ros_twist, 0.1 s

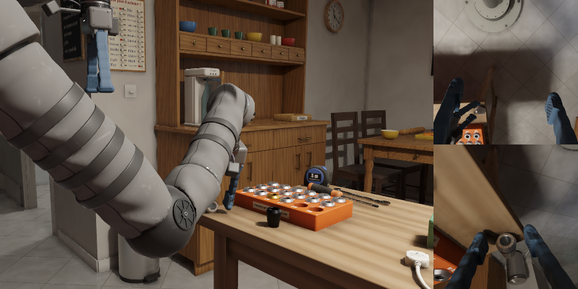R 596 -149 28, 19 32 -93, -86 50 0, 56. L 415 33 298, 0 0 -100, 38 92 0, 124. Camera -67 -685 286, 78 62 -14, 62 -78 1

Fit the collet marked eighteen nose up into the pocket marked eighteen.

right_twist: {linear: {x: -0.003, y: 0.002, z: -0.008}, angular: {x: 0.00, y: 0.00, z: 0.00}}
right_gripper: {position: 0.056}
left_twist: {linear: {x: 0.000, y: 0.000, z: 0.000}, angular: {x: 0.00, y: 0.00, z: 0.00}}
left_gripper: {position: 0.124}
